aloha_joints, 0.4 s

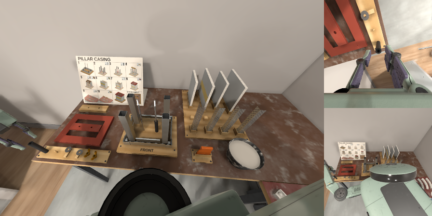R joints -91 103 84 79 78 98 140, 599 447 115, 0 0 -100, -77 64 0, 36. Torso joints 611. Base. Head -17 47. Camera 232 -24 528, 65 -20 -73, -30 -95 0
[-1.590, 1.795, 1.460, 1.386, 1.370, 1.715, 2.442, 0.30, 0.611, 0.000, 0.000, 0.000, -0.302, 0.819]

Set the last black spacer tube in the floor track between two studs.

[-1.597, 1.765, 1.482, 1.412, 1.393, 1.684, 2.432, 0.30, 0.611, 0.000, 0.000, 0.000, -0.302, 0.818]
